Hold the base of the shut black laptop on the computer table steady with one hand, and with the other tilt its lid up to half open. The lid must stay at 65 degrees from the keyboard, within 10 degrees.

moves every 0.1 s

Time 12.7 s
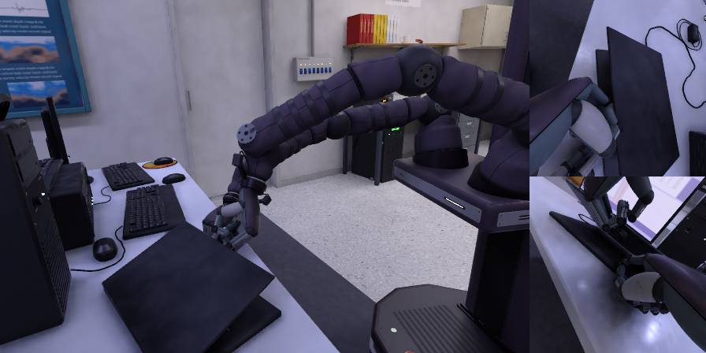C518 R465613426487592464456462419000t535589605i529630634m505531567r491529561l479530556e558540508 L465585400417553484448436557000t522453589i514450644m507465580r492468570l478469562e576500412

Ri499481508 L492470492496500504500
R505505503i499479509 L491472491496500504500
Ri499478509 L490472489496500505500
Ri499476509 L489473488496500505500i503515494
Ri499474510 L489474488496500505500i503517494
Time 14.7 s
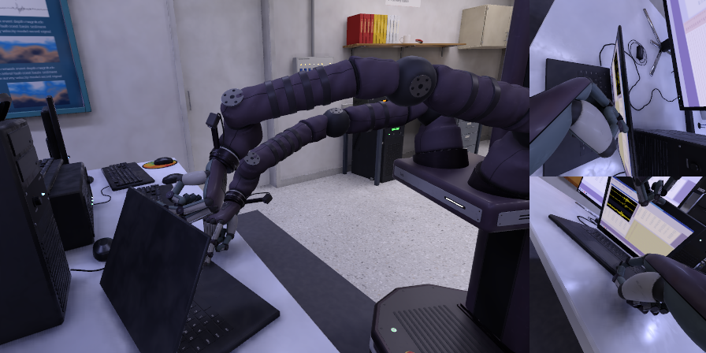C518 R465611427486592462455460420000t535589605i530621639m505531567r491529561l479530556e558539510 L447558384408532476461439568000t522453589i518471634m507465580r492468570l478469562e574506413

L498498494i494489506
Ri497464507 Li494488505
Li493488505
Li493488505
R505511503 L501499497
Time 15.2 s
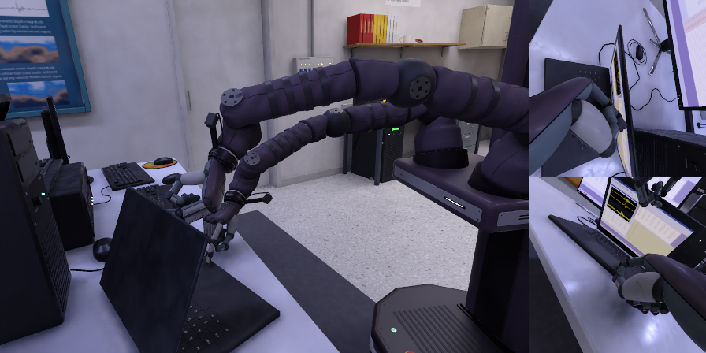C518 R465611426486591462455460420000t535589605i530620639m505531567r491529561l479530556e558539510 L446558384408532476461438568000t522453589i516462638m507465580r492468570l478469562e574506412

R503509502 L504500499i493490503
R502504501 L509502502
R501498500 L515505508i494496501
R502490500 L523506514i498501500
R504483503 L529507516i500504498
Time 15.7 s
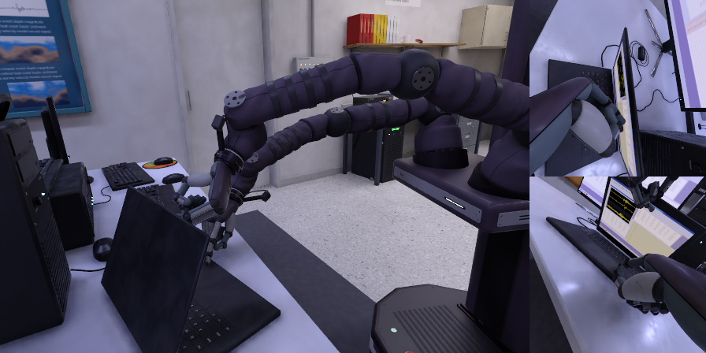C518 R465609425487592463455461419000t535589605i530611642m505531567r491529561l479530556e558538508 L449559385408532476461438568000t522453589i514451643m507465580r492468570l478469562e576501413

R510478510i497476503 L535504517i501505498e515466512
R517474518i498489501 L538503516i501504498
R524473528i500508499 L540499515
R530477536i502521496 L539498512500500500500
R531485537t499502498i502521496 L533498509i500501500
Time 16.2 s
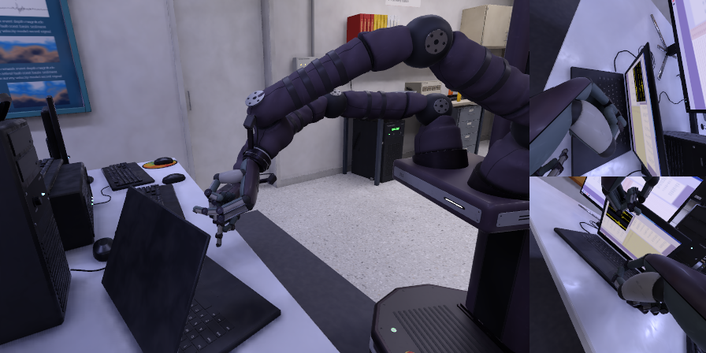C518 R470600432487593466456464418000t535587607i527599645m505531567r491529561l479530556e558522522 L463561392408532476461438568000t522453589i516457641m507465580r492468570l478469562e583485418

R527491533i502514496 L525499507
R518495523 L515500504
R510497512 L508500502
hold
hold
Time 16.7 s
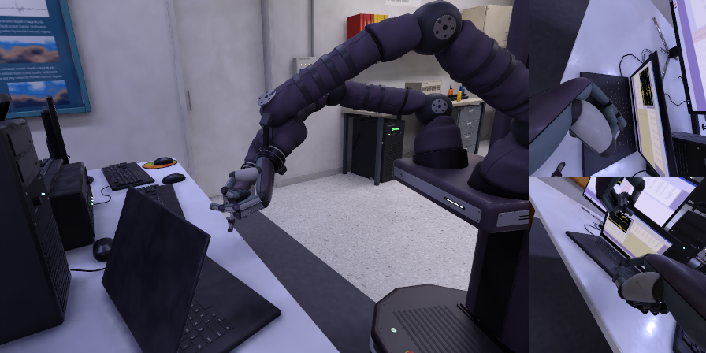C518 R478597443488593466456464418000t534589605i530617640m505531567r491529561l479530556e560514534 L472561395408532476461439569000t522453589i516457641m507465580r492468570l478469562e587480419

hold
hold
hold
hold
hold
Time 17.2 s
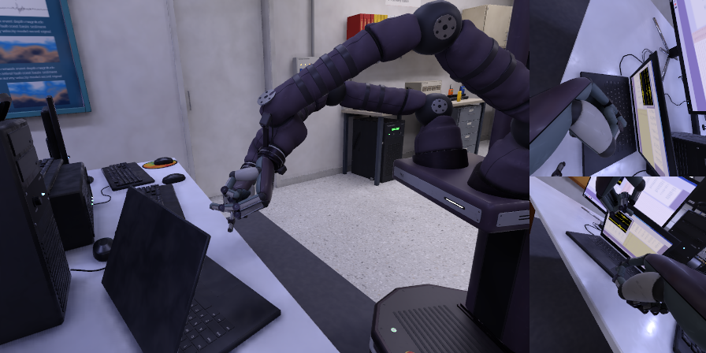C518 R478597443488593466456464418000t534589605i530617640m505531567r491529561l479530556e560514534 L471561395408532476461439568000t522453589i516457641m507465580r492468570l478469562e587480419

hold
hold
hold
hold
hold
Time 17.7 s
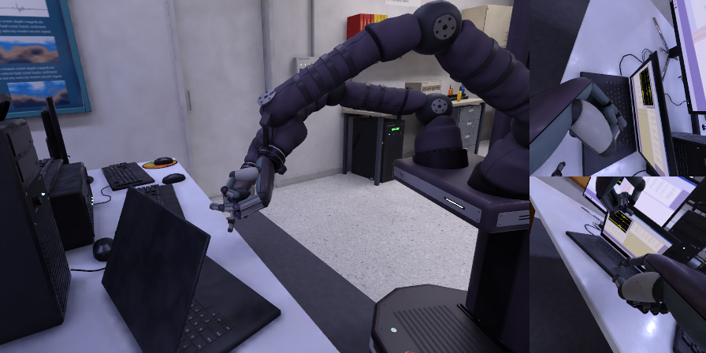C518 R478597443488593466456464418000t534589605i530617640m505531567r491529561l479530556e560514534 L471561395408532476461439568000t522453589i516457641m507465580r492468570l478469562e587480419

done
